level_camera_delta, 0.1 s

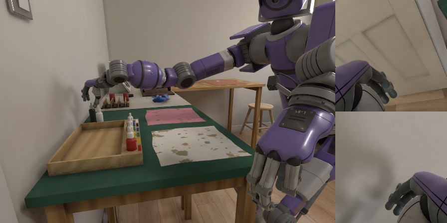R -345 165 805, -36 90 24, -75 -44 49, 43, tips 15 18 124, 24 75 125, 6 76 125, -10 40 66. L 163 206 254, 0 100 0, 81 0 59, 43, tips 15 -18 124, 24 -76 125, 6 -76 125, -10 -41 66. Base. Camera 259, -1 26 96, 100 3 0

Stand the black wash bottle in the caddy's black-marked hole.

R500530500500500500498t500502500i499499500m500499500r500501500 L500500500500500500499t500500500r500500500
